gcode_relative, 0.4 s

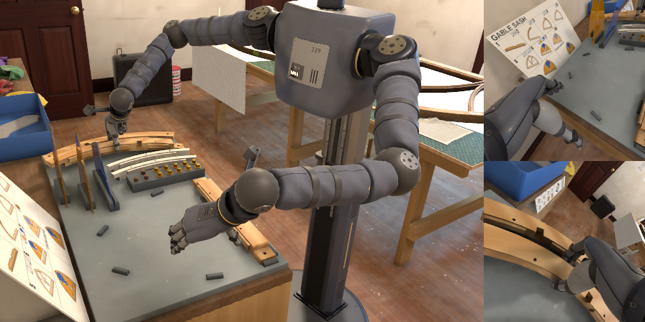R 433 -562 57, 0 0 -100, -22 -98 0, 37, tips 17 18 126, 20 69 126, 2 70 127, -10 40 66, -22 39 59. L 612 196 193, -31 -22 -93, -66 75 4, 96, tips 15 12 123, 21 -106 124, 4 -106 125, -13 -107 122, -28 -104 102. Base. Camera 1055 768 761, -60 -65 -47, -75 66 3

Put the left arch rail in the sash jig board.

T1 G91 G1 X-30.0 Y-5.2 Z88.4 A0.0 B0.1 C6.7 S22.3
